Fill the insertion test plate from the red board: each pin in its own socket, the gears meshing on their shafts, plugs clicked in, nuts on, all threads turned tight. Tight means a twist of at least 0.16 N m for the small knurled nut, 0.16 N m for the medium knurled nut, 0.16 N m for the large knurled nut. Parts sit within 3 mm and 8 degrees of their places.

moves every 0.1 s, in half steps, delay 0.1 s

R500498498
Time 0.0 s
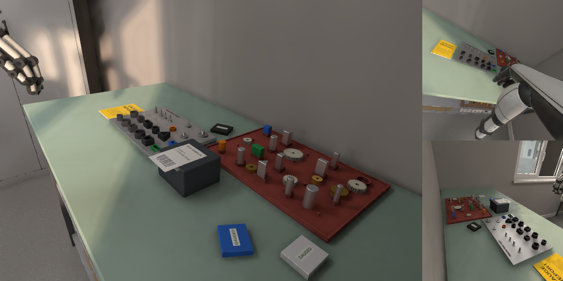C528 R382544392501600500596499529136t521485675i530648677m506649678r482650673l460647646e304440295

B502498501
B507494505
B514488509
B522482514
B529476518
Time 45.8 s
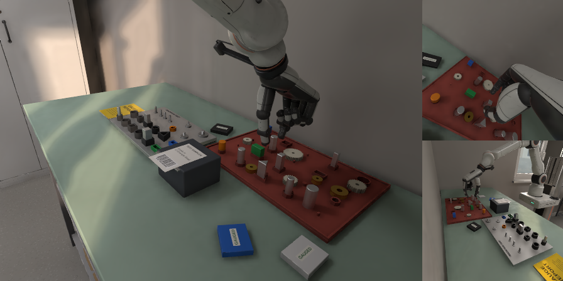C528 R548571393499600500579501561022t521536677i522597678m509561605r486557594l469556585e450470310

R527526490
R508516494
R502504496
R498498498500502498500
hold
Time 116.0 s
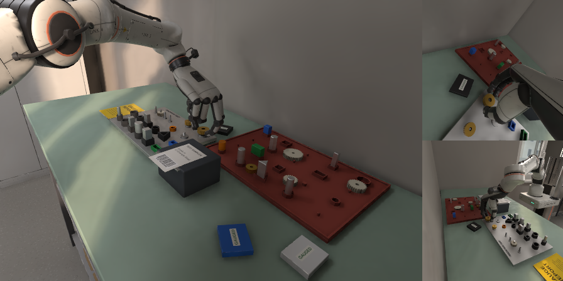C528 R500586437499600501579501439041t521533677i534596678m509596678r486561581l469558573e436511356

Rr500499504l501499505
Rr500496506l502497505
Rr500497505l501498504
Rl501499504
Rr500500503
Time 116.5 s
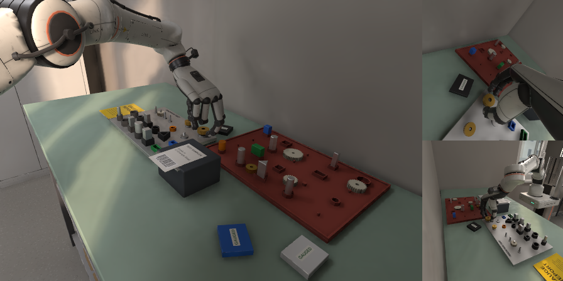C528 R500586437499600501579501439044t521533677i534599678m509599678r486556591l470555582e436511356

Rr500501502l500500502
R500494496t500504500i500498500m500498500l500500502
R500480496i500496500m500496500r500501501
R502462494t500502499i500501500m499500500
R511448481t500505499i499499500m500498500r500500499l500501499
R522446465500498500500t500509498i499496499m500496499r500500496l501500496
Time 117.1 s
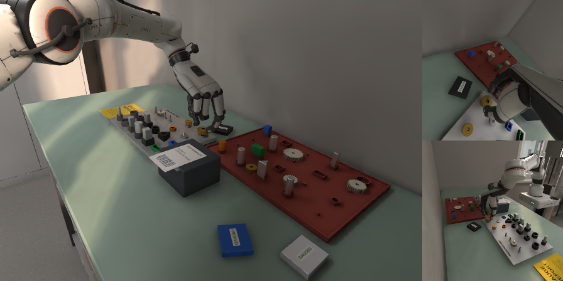C528 R501579436499600501579501439038t522538676i534598678m509597678r486557594l470555585e436508354

R526460460500488500500t500500501i500499500m500499500r499500500l501500500
R524478461498476500500t500498500m500499500r500500501l500500501
R524488459498470498500t500495501i500500501m500501501r500500502l500500502
R529490458500468498500
R535492446502466500500
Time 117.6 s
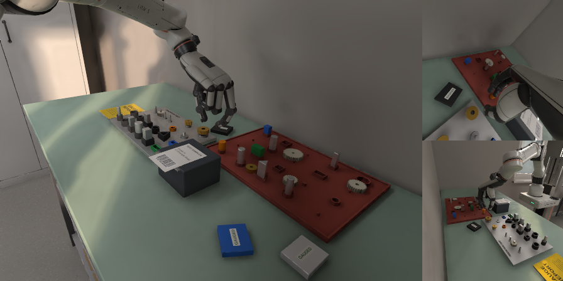C528 R508573425499600500590500457036t522538676i533595678m509595678r486557593l470555584e436488342

R542494436502466500500
R544494433500466498500
R544496433500464498500
R544498433502464500500
R544498433502466500500
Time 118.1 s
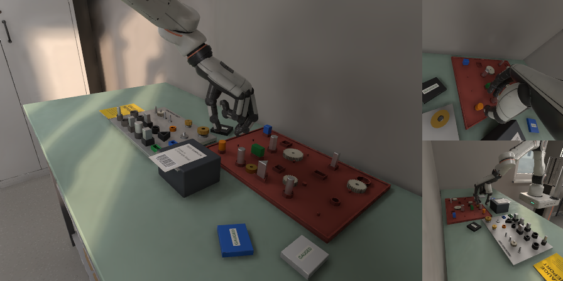C528 R520573408499600500599501490036t522538677i533595678m509595678r486557594l470555585e437472324

R544496435500468498500
R542496436500468498500
R535498448502468498500
R526500462502472498500
R520506471500484500500
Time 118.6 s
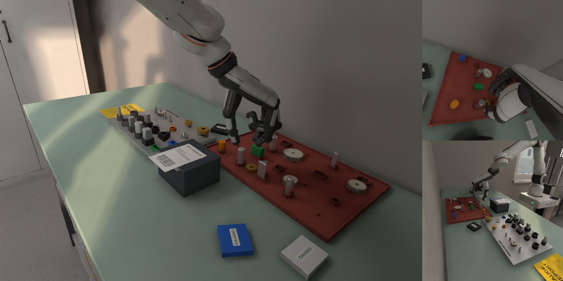C528 R529573394500600500598500518036t522538677i533595678m509595678r486557594l470555585e437466313

R516512475500496500500
R509510483
hold
hold
hold
R500514498
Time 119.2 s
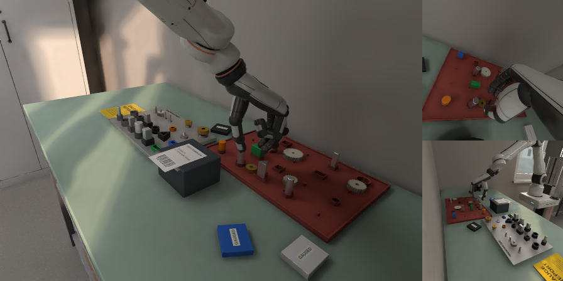C528 R532575390500600500598500522036t522538677i533595678m509595678r486557594l470555585e438465310

R500532498
R500546498
R498546498
R498542496
R498534498
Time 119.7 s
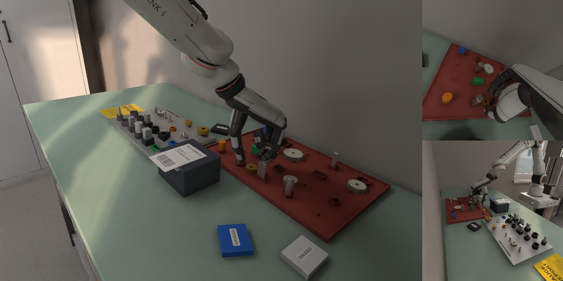C528 R532585390500600500598500522036t522538677i533595678m509595678r486557594l470555585e442468314

R500522498
R500514498
hold
hold
R498500498
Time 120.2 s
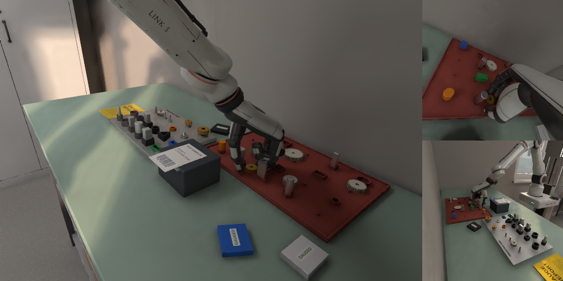C528 R532590390500600500598500522036t522538677i533594678m509595678r486557594l470555585e443469315

hold
Rt500503500i501497500m500497500
Rt500505500i500495500m500495500
Rt500505500i500494500m500495500
Rt500504500i500494500m500495500
Rt500504500i500494500m500495500
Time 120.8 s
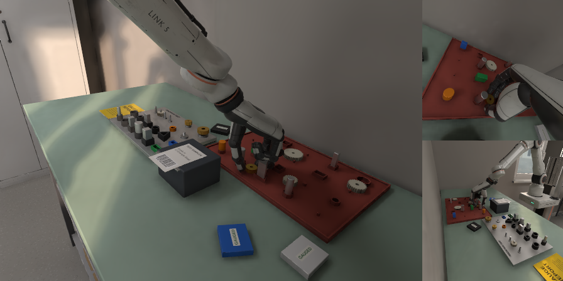C528 R532590390500600500598500522027t522542677i534591678m509591678r486557594l470555585e443469315

Rt500504500i500493500m500494500
Rt499500500i500497499m500499499
Rt500505498i499496498m500498498r500500499l500500499
Rt501511497i499495498m500496498r500500496l501501496
Rt501514496i499494498m500495498
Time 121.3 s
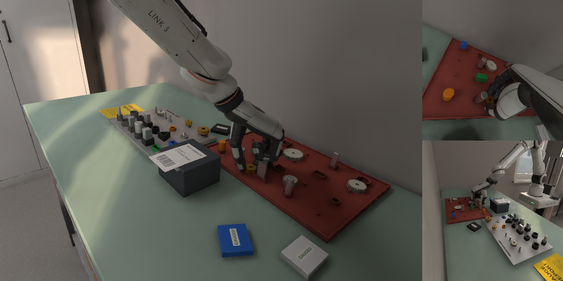C528 R532590390500600500598500522021t521544676i534587678m509587678r486557593l470555584e443469315

Rt501512497r500500496l501501496
Rt501512497i499493498m500494498r500500496l501501496
Rr500501496
Rr500501496l500501497
Rr500501496l500501497
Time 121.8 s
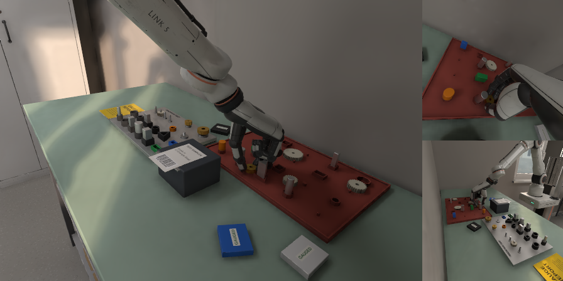C528 R532590390500600500598500522020t522545676i534587678m509586678r486557586l470557578e443469315

hold
Rr499501497l500501497
hold
Rr499502498l500501498
R498496498
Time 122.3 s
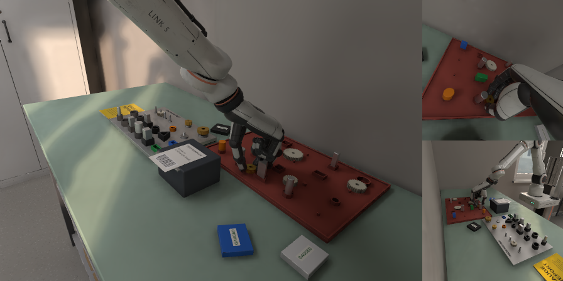C528 R532590390500600500598500522020t522545676i534587678m509586678r486558581l469559573e443469315

R498482498
R500462498r500502499
R500438500
R494426504500498500500
R473432522500494500500
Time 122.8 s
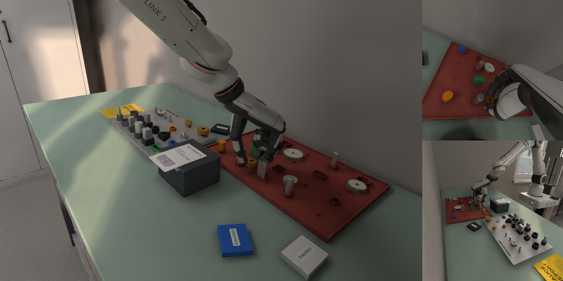C528 R532581390500600500598500522020t522545676i534586678m509586678r486561580l469559572e439466311

R451446541500490500500
R433476556500484500500
R424496564500478500500
R418510567500478502500
R418512569500480502500
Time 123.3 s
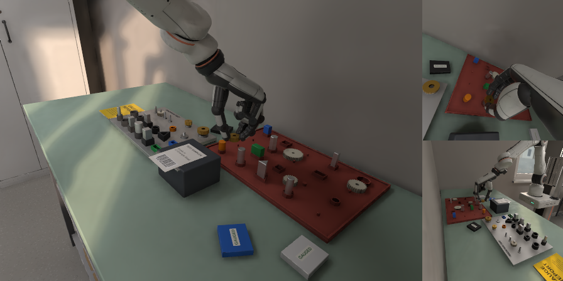C528 R518573402501600500594499533020t522545676i534586678m509586678r486561580l469559572e433464312

R418514567502480502500
R420514567502480502500
R422512563502480502500
R428512560502482502500
R435512552502482502500
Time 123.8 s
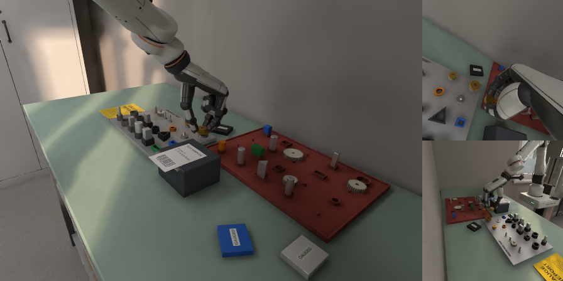C528 R495577423500600499586500552020t522545676i534586678m509586678r486561580l469559572e428467320

R445512545502482502500
R460514532
R475516519t502513497
R488512507502500500500
hold
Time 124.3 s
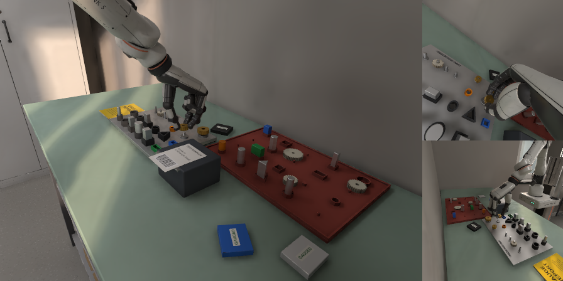C528 R483582433500600499580501559020t522545677i534586678m509586678r486561580l469559572e427469325

hold
hold
R502498498
R504500498
R504502498
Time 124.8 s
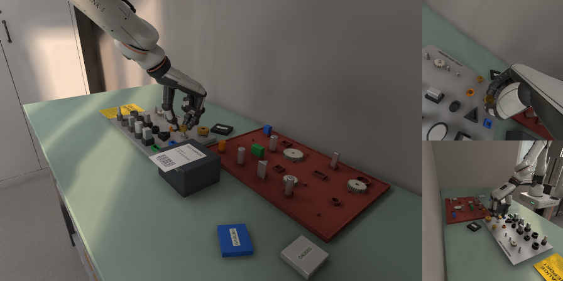C528 R483582433500600500580500560020t522545677i534586678m509586678r486561580l469559572e427469325

R504502498
R504502498
R504504498
R504506498
R504506496
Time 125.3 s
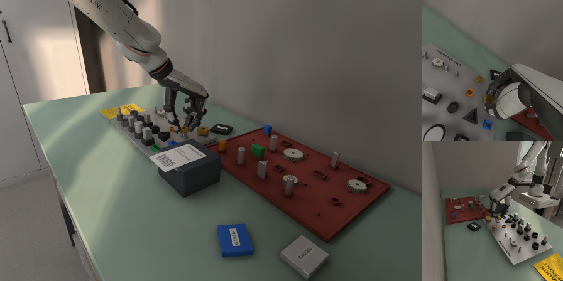C528 R484583433500600500580500560020t522545677i534586678m509586678r486561580l469559572e428470325

R502506496
R500510498
R498510498
hold
hold
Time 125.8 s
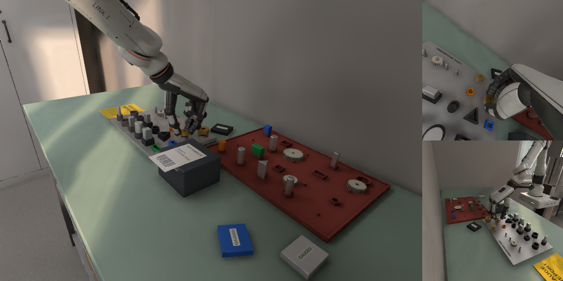C528 R485586433500600500580500560020t522545677i534586678m509586678r486561580l469559572e428471326

R500500498
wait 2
R500498498500516500500
R500500498500534500500
R500500498500550500500
R500500496500560500500
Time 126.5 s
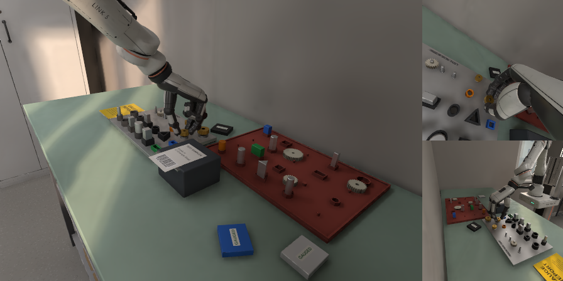C528 R485586433499600500589501545020t522545677i534586678m509586678r486561580l469559572e427473329

R500500496500564498500
R500500498498564498500
R500500498498564500500
R500500498498560500500
R500500496498550500500
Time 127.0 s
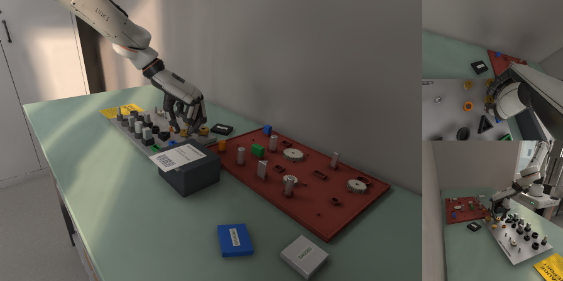C528 R485586433499600502600501493020t522545677i534586678m509586678r486561580l469559572e426480339

R500500496498538500500
R500500496498522500500
hold
hold
Rt501510497i499496499m499497499
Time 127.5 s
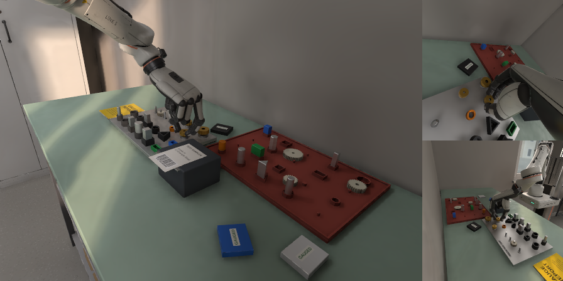C528 R484586433499600501594501465020t522545677i534586678m509586678r486561580l469559572e426488345

Rt500503499i500499499m500499499
Rt500499500i500501500m500501500
Rt500499500i500501500
Rt500499500i500502500m500502500
Rt500498500i500503500m500503500
R500498498t500495500i500506500m500506500r500499502l500499502
Rt500494500i499506500m500506500r500500505
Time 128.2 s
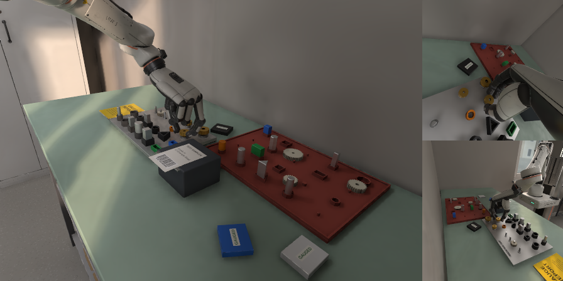C528 R485586433499600501594501465029t522540677i535591678m509590678r486561580l469559573e427488345

Rt500497500r500499506l501497507
Rm500502500r500499504l501498504
Rt500501500r500496506l502497505
Rr500497505l501498504
Rr500498505
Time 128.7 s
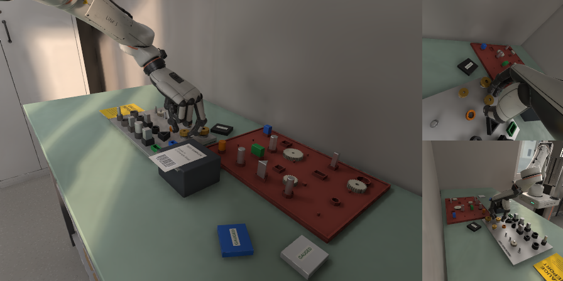C528 R485586433499600501594501465036t522537677i534595678m509595678r486557590l470554581e427488345

Rr500500503l500500502
Rr500500503l500501502
R500494496t499502500i500498500m500498500l500501502
R502480494t500505499r500501500
R509464490t500502500r500501500
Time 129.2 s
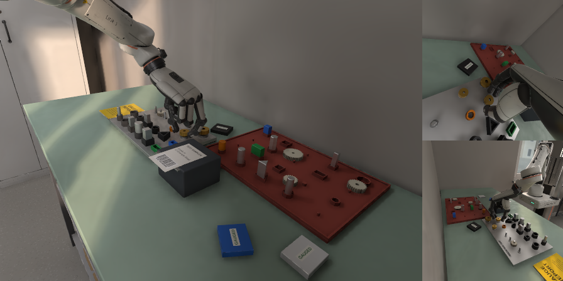C528 R485585433499600501594501465034t521539677i534594678m509594678r486557594l469555584e426488345

R521456477
R536456464500496500500
R538470462500484500500
R534482464500472500500
R536490460500468500500
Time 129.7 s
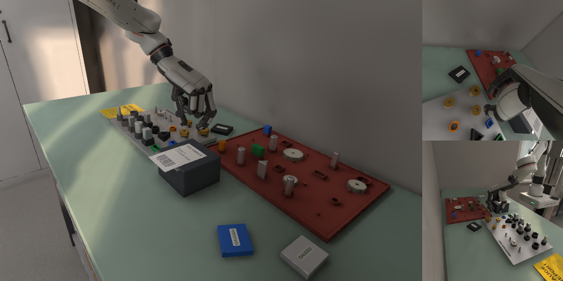C528 R492576426499600501596501473031t522540677i534593678m509593678r486558594l469555584e428481338

R547490453500466498500
R557490443500464498500
R562492438502464500500
R566492434502466500500
R568492432502466498500
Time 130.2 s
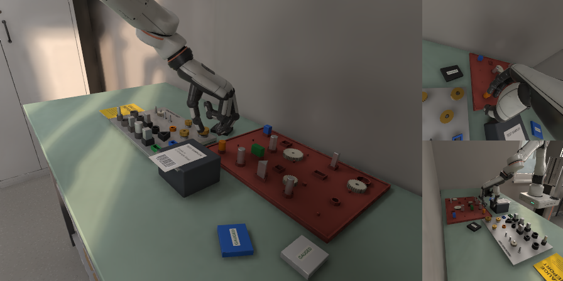C528 R508575411499600500600501509031t522540677i534593678m509593678r486558594l469555584e431468320

R570492430502464498500
R568492432502464500500
R562494438502468500500
R557494443500470498500
R551494449500474498500
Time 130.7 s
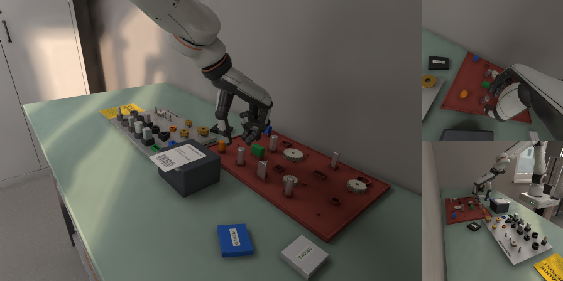C528 R525574394499600500591501541031t522540677i534593678m509593678r486558594l469555584e436463308

R543494456502478498500
R534496464502480500500
R528496472502482500500
R523496477500484500500
R517500481500486498500
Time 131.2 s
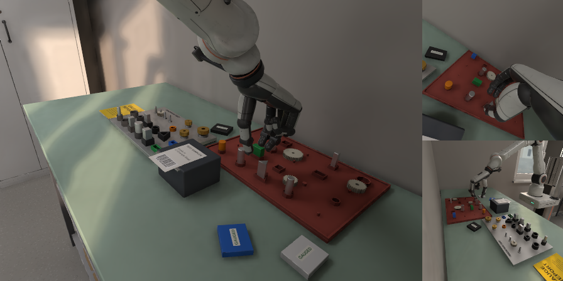C528 R534573385500600500582500558031t522540677i534593678m509593678r486558594l469555584e440463303

R517506481
R517514479
R513510485
hold
hold
